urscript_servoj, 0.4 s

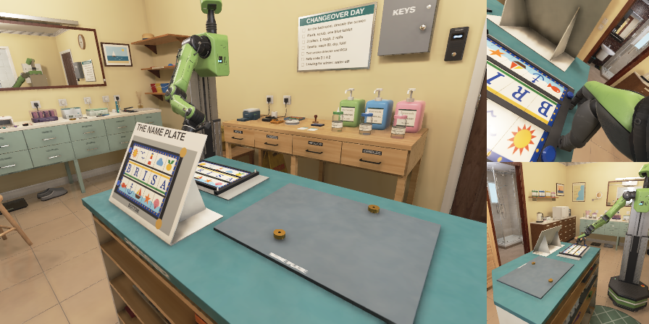R joints 10 37 65 -71 85, 431 -568 17, 4 0 -100, 1 -100 0, 39, tips 11 9 124, 14 84 125, 6 43 74, -10 40 66. Torso joints 881. Base. Camera 1314 -1169 367, -63 71 -32, 75 66 -3
servoj([0.1794, 0.6494, 1.1298, -1.2359, 1.4797])
rq_move(150)
set_thumb([0.011, 0.009, 0.124])
set_index([0.014, 0.084, 0.125])
set_middle([0.006, 0.043, 0.074])
set_ring([-0.010, 0.040, 0.066])
set_torso([0.881])
set_base([0.000, 0.000, 0.0000])

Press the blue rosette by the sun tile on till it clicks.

servoj([0.1948, 0.6395, 1.1032, -1.1386, 1.5455])
set_thumb([0.017, 0.009, 0.124])
set_index([0.015, 0.084, 0.125])
set_base([0.000, 0.000, -0.0009])
